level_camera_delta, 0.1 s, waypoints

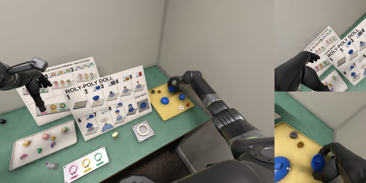R 254 641 610, 0 100 0, -37 0 93, 48, tips 15 15 124, 24 78 125, 6 78 125, -10 40 62, -21 39 56. L -327 331 284, 0 100 0, 32 0 -95, 96, tips 15 12 123, 21 -106 124, 4 -106 125, -13 -107 122, -28 -104 102. Base. Camera 673, 0 74 67, 100 0 0

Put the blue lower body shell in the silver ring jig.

R500499500500500500486t501512498i499492499m500493498r500500496l500500497 L500501501500500500500 B500500500
